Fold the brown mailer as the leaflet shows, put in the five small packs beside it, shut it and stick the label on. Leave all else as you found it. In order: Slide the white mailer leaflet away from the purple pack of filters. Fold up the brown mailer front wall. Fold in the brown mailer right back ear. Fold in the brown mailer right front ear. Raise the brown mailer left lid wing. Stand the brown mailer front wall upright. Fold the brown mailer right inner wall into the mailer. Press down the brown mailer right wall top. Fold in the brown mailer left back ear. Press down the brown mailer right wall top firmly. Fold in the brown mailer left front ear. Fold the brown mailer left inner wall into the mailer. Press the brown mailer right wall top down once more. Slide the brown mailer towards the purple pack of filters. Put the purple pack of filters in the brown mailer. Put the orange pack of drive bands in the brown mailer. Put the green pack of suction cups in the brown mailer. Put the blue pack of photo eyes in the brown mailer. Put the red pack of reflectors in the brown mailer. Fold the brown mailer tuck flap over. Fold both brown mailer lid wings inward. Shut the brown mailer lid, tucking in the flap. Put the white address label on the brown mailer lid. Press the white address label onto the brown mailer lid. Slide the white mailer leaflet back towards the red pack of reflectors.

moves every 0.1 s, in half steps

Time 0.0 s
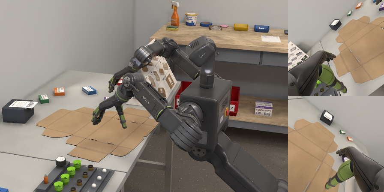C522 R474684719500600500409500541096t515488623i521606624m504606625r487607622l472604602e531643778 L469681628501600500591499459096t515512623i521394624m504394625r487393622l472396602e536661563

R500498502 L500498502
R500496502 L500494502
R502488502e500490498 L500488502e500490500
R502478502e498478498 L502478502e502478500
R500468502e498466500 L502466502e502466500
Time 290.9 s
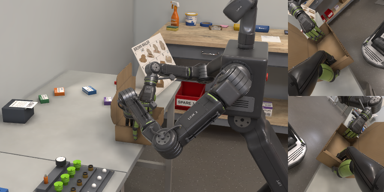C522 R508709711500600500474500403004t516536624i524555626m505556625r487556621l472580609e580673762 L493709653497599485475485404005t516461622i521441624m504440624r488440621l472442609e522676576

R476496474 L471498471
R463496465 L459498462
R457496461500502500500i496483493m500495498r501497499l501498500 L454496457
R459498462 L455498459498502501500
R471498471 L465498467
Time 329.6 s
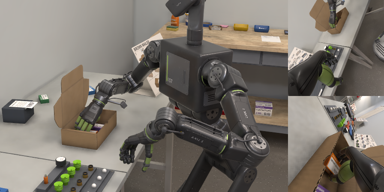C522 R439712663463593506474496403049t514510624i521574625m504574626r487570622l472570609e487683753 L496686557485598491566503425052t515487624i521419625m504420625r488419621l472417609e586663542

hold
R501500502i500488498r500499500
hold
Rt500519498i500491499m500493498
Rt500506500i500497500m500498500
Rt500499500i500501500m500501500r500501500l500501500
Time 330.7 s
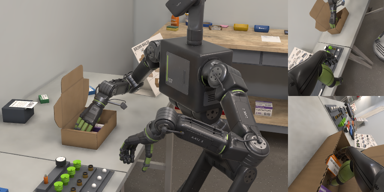C522 R439713663463593506474496404081t515496624i521593626m504591626r488592622l471594607e487683753 L496686557485598491566503425052t515487624i521419625m504420625r488419621l472417609e586663542

Rt501501500m500505499r500506499
Rt500503500r500501499
Rt500503500
hold
R501494502
R501472502
R501446502499500498500
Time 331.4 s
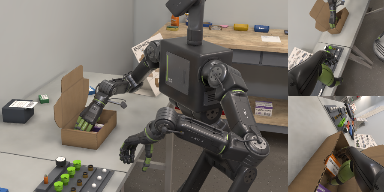C522 R439711663463593506474495404080t515499624i521594626m504594625r488594621l472594607e486682753 L496686557485598491566503425052t515487624i521419625m504420625r488419621l472417609e586663542

R502434503497500488500
R503430505496500477500e457478490
R503426505494500471500
R507432512494498471500
R514458543496498477500
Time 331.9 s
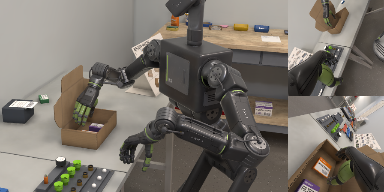C522 R440693664481598502474497403080t515499624i521594626m504594625r488594621l472594607e476676752 L496686557485598491566503425052t515487624i521419625m504420625r488419621l472417609e586663542

R523486575498500485500e543462570
R531498591498500489500e572466578
R532500593497500490500e582478563
R529502592498500489500e588498546
R528502590498500489500e589514524
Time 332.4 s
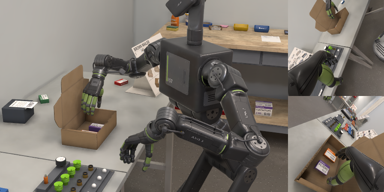C522 R447691687493600499474497404080t515499624i521594626m504594625r488594621l472594607e494670769 L496686558485598491566503425052t515487624i521419625m504420625r488419621l472417609e586663542

R526502591501500490500
R527502593501502490500
R525502594500510493500
R525502597501518497500
R524500600502522499500
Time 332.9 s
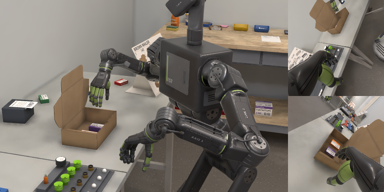C522 R454691712499600498467497406080t515499624i521594626m504594625r488594621l472594607e518674770 L496686558485598491566503425052t515487624i521419625m504420625r488419621l472417609e586663542

R519502595502522499500
R499506584502520499500
R477510574502518499500
R465510567502518499500
R464510565502516499500
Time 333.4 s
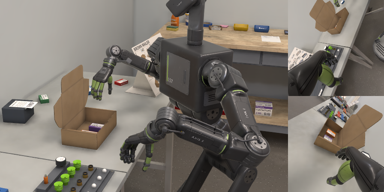C522 R452693733499600498451498413080t515499624i521594626m504594625r488594621l472594607e528675769 L496686558485598491566503425052t515487624i521419625m504420625r488419621l472417609e586663542

R464508568502516499500
R463508566503516501500
R444506563506518506500
R426504560509520511500
R416504559510520513500
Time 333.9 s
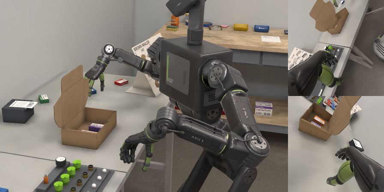C522 R440695750497600500439498421080t515499624i521594626m504594625r488594621l472594607e521674771 L496685558485598491566503425052t515487624i521419625m504420625r488419621l472417609e586663542

R415504560510520513500
R415504560510520513500
R416504554511520514500
R415506537510520513500
R411508518510520508500
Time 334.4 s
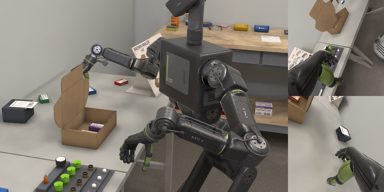C522 R413697766486598511424497435080t515499624i521594626m504594625r488594621l472594607e507671772 L496686558485598490566503425052t515487624i521419625m504420625r488419621l472417609e586663542

R410508509509518507500
R409508507509518507500
R409508507509520507500
R408508506508520509500
R409508507508518509500
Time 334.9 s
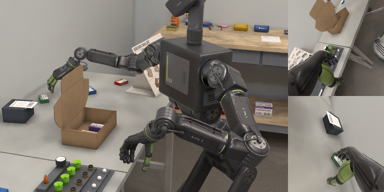C522 R388700769484596521414497449080t515499624i521594626m504594625r488594621l472594607e489664770 L496686558485598490566503425052t515487624i521419625m504420625r488419621l472417609e586663542

R411508506507518508500
R418508507507518508500
R425506507507516508500e435482464
R445504505506512506500e450488467
R475498501
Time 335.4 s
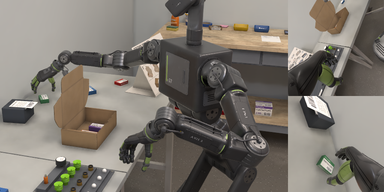C522 R367703772484594529407496463080t515499624i521594626m504594625r488594621l472594607e471658762 L495686558485598490566502425052t515487624i521419625m504420625r488419621l472417609e586663542

hold
R502496496
hold
hold
R501512502t500506500i500496500m500495500r500494500l500495502
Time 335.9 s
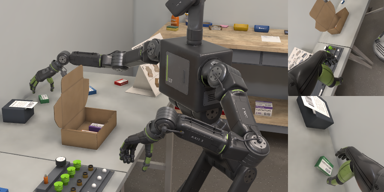C522 R366703772483594530407495463080t515499624i521594626m504594625r488594621l472594607e471658762 L496686558485598490566503425052t515487624i521419625m504420625r488419621l472417609e586663542

R500530504
R501548502t500506500i500496500m500495500r500494500l500495501
R502554499t500506500i500496500m500495500r500494500l500496500
R503536498t500506500i500496500m500495500r500495500l500496500
Rt500505500i500496500m500495500r500495500l500495500
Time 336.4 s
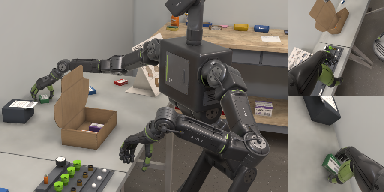C522 R366714772483594530407495463064t515508624i521587626m504586625r488585621l472586609e470662758 L496686558485598491566503425052t515487624i521419625m504420625r488419621l472417609e586663542

Rt500505500i500496500m500495500r500495500l500495500
Rt500505500i500496500m500495500r500495500l500496500
Rt500505500i500496500m500495500r500495500l500496500
Rt500505500i500496500m500495500r500495500l500495500
Ri500495500m500495500r500495500
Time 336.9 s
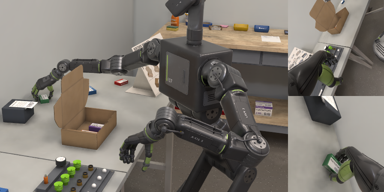C522 R366714772483594530407495463051t514514624i521581626m504578625r488577621l472578609e470662758 L496686558485598491566503425052t515487624i521419625m504420625r488419621l472417609e586663542

Rt501504500i500495500m500495500r500495500l500495500
Rt501504500i500495500m500495500r500496500l500495500
Rt501504500i500494500m500495500r500496500l500495500
Rt501500500i500494500m500501500r500501500l500495500
Ri500494500m500501500l500495500
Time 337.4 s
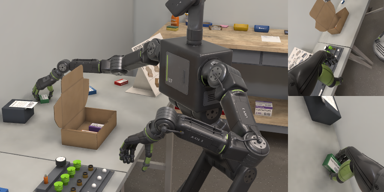C522 R366714772483594530407495463043t514515624i521573626m504574625r488573621l472570609e470662758 L496686558485598491566503425052t515487624i521419625m504420625r488419621l472417609e586663542

Rt501502500i500499500m500499500r499500500l500498500
Rt501511499i500496499m500496499r500499500
Rt502520497i500492498m500494499r500498500
Rt502524495i500488497m500494498r500497500
R502492499m500493498
R502464499t502522495i500487497m500492498l500499500
R507436500500498500500r500497499
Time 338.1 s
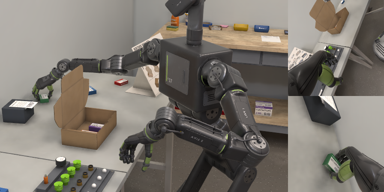C522 R366712772483594530407495463039t515518624i521572626m504572625r487572622l472568609e470661759 L495686558485598490566502425052t515487624i521419625m504420625r488419621l472417609e586663542

R536442495497492499500e534494533
R568468490495486496500e559516537
R587480490494484494500e572522539
R591480488492482495500
R594482486491482493500
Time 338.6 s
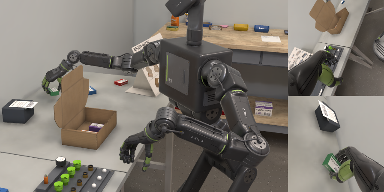C522 R383702770483596524412496452039t515518624i521572625m504572625r487571621l472568609e485663769 L496686558485598491566503425052t515487624i521419625m504420625r488419621l472417609e586663542

R595482488491482493500
R595482488491480493500
R595482488493480492500
R595482488493482492500t500522495i499487497r501498500
R595482488491482493500
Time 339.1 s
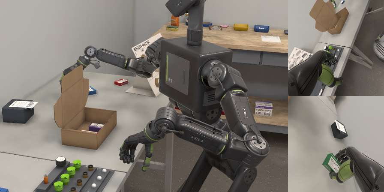C522 R408698767484598515422497438039t515518624i521572625m504572625r487571621l472568609e504670772 L496686558485598491566503425052t515487624i521419625m504420625r488419621l472417609e586663542

R593482473490480492500
R591484453490480487500
R588484441491480485500
R586482437489480486500
R586482437489478486500
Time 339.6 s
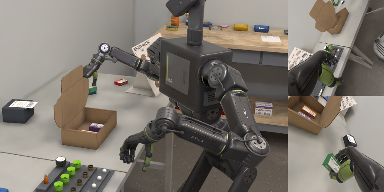C522 R432693755492600504434498425039t515518624i521572625m504572625r488572622l472568609e518673771 L496686558485598491566503425052t515487624i521419625m504420625r488419621l472417609e586663542

R587484439489478486500e542502496
R572486437492480491500e535500496
R552488434497484495500
R538490431498484497500
R535490430497484499500
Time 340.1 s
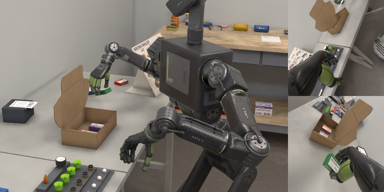C522 R450690738499600499448499415039t515518624i521572625m504572625r488572622l472568609e525674770 L496686558485598490566503425052t515487624i521419625m504420625r488419621l472417609e586663542

R536490432497484499500
R535490433499484498500t499522495m501492498
R516492425500482500500
R493496414500480500500
R479498406500478500500
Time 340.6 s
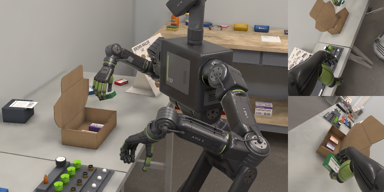C522 R455688717499600499463499407039t514518624i521572625m504572625r488572622l472568609e521674770 L496685558485598490566503425052t515487624i521419625m504420625r488419621l472417609e586663542

R475498403498478501500
R474500409498482501500
R472504417499490505500
R471506420500494507500
R470506422498494508500
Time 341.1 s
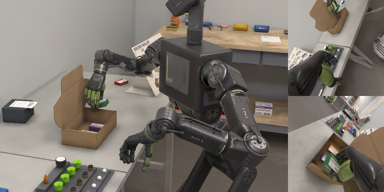C522 R449689693497600500477499403039t514518624i521572625m504572625r488572622l472568609e497667771 L496686558485598490566503425052t515487624i521419625m504420625r488419621l472417609e586663542

R477518442499494514500
R488536468502496522500
R495544484501496525500
R498546489502496527500
R500546493502498527500
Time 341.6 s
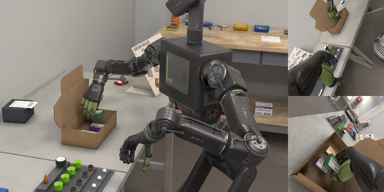C522 R444699684479598501481497402039t514518624i521572625m504572625r488572622l472568609e495669770 L496686558485598491566503425052t515487624i521419625m504420625r488419621l472417609e586663542

R503544498501498525500
R504536500501500518500
R503528501502500511500t501522495r500497499
R503516501
hold
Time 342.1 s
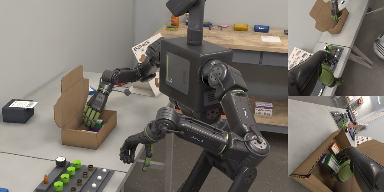C522 R444707684466594502483495402039t514518624i521572625m504572625r488572621l472568609e503674769 L496686558485598491566503425052t515487624i521419625m504420625r488419621l472417609e586663542

hold
R501502502t501520496i500489498m500493498
R501504502t500509499i500495499m500497499r500499500
Rt500499500i500501500m500501500r500501500
R500500500t500498500i500503500m500503500r500503500l500503500
R498488501499500494500t500496500i500504500m500504500r500505500l500505500
R498472501498500489500t501488500i500514500m500513500r500514500l499519500
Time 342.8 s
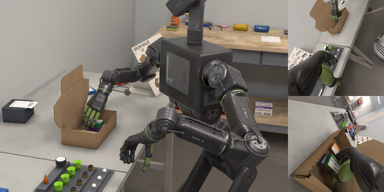C522 R444707683467594501483495402045t514515624i521575626m504575625r487575621l472570609e503673769 L496686558485598491566503425052t515487624i521419625m504420625r488419621l472417609e586663542

R497462502499500487500t501483500i500519500m500519500r500517501l498524498
R498458501498500485500t501488500i500515500m500515500r500515500l500519497
R501458502498502480500l502509498
R504458502497504476500l502503499
R505456504496506474500
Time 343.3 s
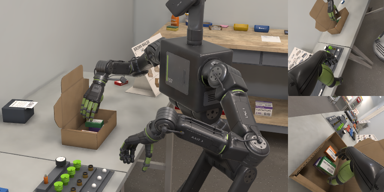C522 R445697684483599500481497402078t515500624i521593626m504593626r487593622l472595607e493667770 L496686558485598491566503425052t515487624i521419625m504420625r488419621l472417609e586663542

R506460510497506476500
R515476540499506482500e523504507
R526492571498506489500
R536498588498506492500
R535500591499506494500
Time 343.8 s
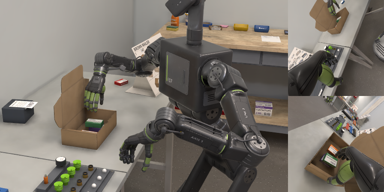C522 R450691697498600498475497403078t515500624i521593626m504593626r487594622l473595607e503669772 L496686558485598491566503425052t515487624i521419625m504420625r488419621l472417609e586663542

R529500592502510496500
R524500595503514498500
R522500596502516499500
R520502597503518501500
R499506589505520504500
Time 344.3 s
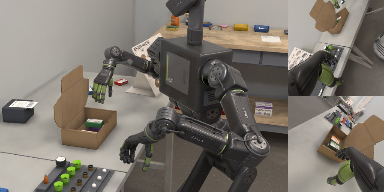C522 R456691722499600498462498407078t515500624i521593626m504593626r487594622l473595607e526674770 L496686558485598491566503425052t515487624i521419625m504420625r488419621l472417609e586663542

R473508576505520509500
R459508573506518510500
R459508573507518512500
R461508572507520512500
R461508572507520512500
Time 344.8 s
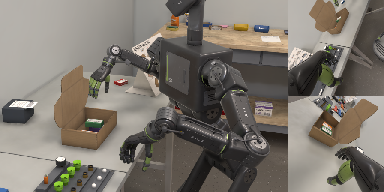C522 R447693740490600503448497415078t515500624i521593626m504593626r487594622l473595607e529675769 L496686558485598491566503425052t515487624i521419625m504420625r488419621l472417609e586663542

R458508571510518513500
R457508572514516515500
R455508573515516517500
R455508573513516518500
R457508572513516518500
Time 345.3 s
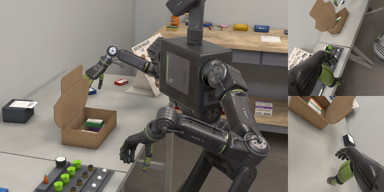C522 R434696763477596516434497425078t515500624i521593626m504593626r487594622l473595607e527676769 L496686558485598491566503425052t515487624i521419625m504420625r488419621l472417609e586663542

R457510572516516519500
R456510575516516519500
R459508568514514515500
R475504540508510509500
R493500511
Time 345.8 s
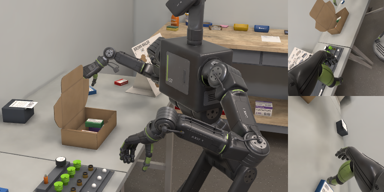C522 R423699780468590529426495433078t515500624i521593626m504593626r487594622l473595607e523677768 L496686558485598490566503425052t515487624i521419625m504420625r488419621l472417609e586663542

R502498499501500502500
hold
hold
hold
hold
R499500498
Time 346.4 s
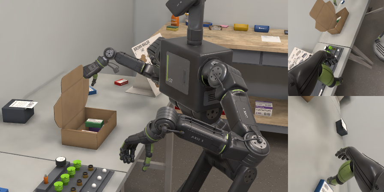C522 R423699781467590530425494434078t515500624i521593626m504593626r487594622l473595607e523678768 L496686558485598490566503425052t515487624i521419625m504420625r488419621l472417609e586663542

hold
hold
R500498500
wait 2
Re496510493
Re481530476
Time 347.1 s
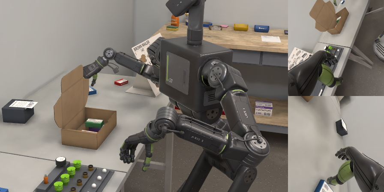C522 R422699781467589530426494433078t515500624i521593626m504593626r487594622l473595607e523678767 L496686558485598490566503425052t515487624i521419625m504420625r488419621l472417609e586663542

Re471542463
Re466544458
Re463540457
R502500499e460536456
Re457532455
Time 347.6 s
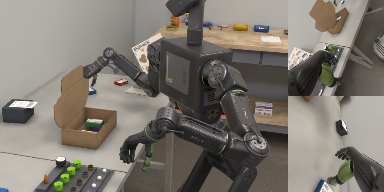C522 R422699781466589530426494433078t515500624i521593626m504593626r487594622l473595607e513689756 L496686558485598490566503425052t515487624i521419625m504420625r488419621l472417609e586663542

Re455528455
Re464518466
hold
hold
R503498501
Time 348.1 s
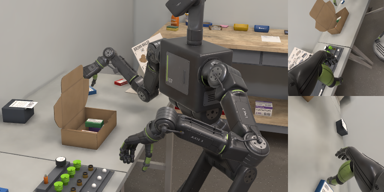C522 R422699781467589530426494433078t515500624i521593626m504593626r487594622l473595607e506693749 L496686558485598490566503425052t515487624i521419625m504420625r488419621l472417609e586663542

hold
hold
R503504533503508501500t500498500i500502500m500503500r500503500l500502499
R506512566505516504500
R509516578506518506500t500498500
R509516578506518506500
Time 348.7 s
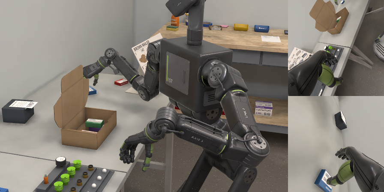C522 R423702792468588535420494440083t515498624i521595626m504596626r487596622l472597606e507692751 L496686558485598491566503425052t515487624i521419625m504420625r488419621l472417609e586663542

R508514577506518503500
R507512570506516503500
R504506542504510502500e492496502
R502502515
hold
